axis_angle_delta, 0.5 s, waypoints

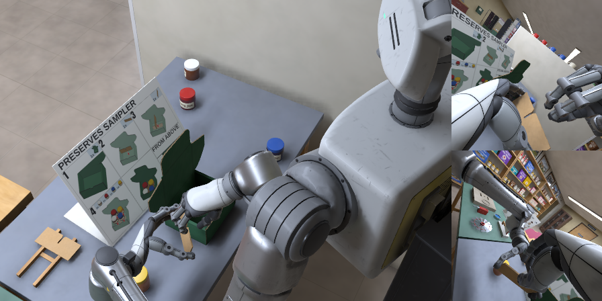R 368 220 266, 23 17 -96, 41 88 25, 24, tips 15 31 134, 26 70 135, 6 71 135, -11 43 72. L 399 221 209, -41 -88 -22, -91 42 0, 104, tips 8 17 129, 25 -119 131, 7 -118 132, -11 -119 128. Base. Camera -226 613 1354, 50 -42 -76, -64 -77 0

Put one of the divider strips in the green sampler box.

right position: 0.0 0.0 -0.1; gripper: 2.4; thumb: 0.0 0.0 -0.1; index: 0.0 -0.1 0.0; middle: 0.0 -0.1 0.0; ring: 0.0 0.0 0.0
left position: 0.1 0.0 -0.2; rotation: 0.41 0.87 0.26 0.1; thumb: -0.3 -1.0 0.2; index: 0.0 1.0 0.3; middle: 0.0 0.5 0.1; ring: 0.1 0.4 0.1
base: 0.0 0.0 0.0
